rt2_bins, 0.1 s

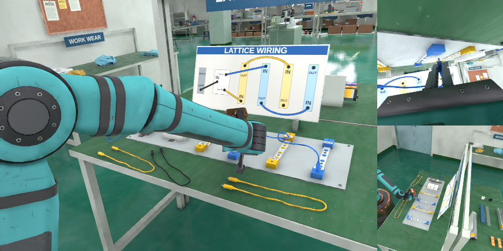R 810 -206 59, 77 37 -52, -43 90 0, 10. Camera -28 -393 503, 85 36 -39, 35 -93 -9

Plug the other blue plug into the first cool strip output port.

0 128 128 126 128 128 128 255
